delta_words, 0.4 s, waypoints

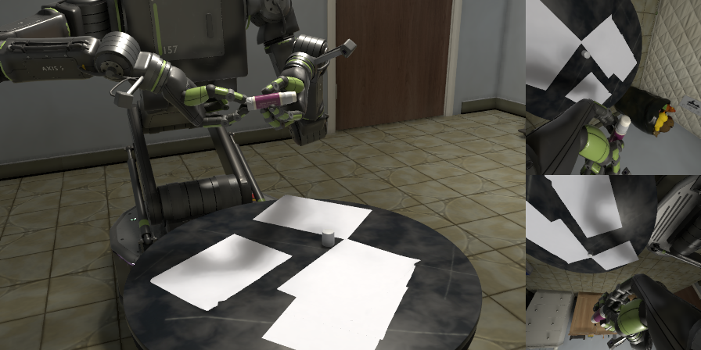R -50 194 877, 100 -5 -6, 6 92 40, 5, tips 16 39 123, 23 58 125, 6 60 124, -10 41 62, -22 40 56. L 1 195 881, -59 -19 -79, -11 -94 32, 15, tips 16 -31 124, 25 -61 126, 7 -61 125, -10 -43 56, -22 -42 51. Camera 869, -2 35 94, 100 5 0

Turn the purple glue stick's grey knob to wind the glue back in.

R right 3 up 3 away 2 tipnear 15 close 5t501509497i499493498m500496498r499500499l500500500 L left 2 away 1 tipaway 0 close 15t504467485i496518493m498516492r500501500l501500501
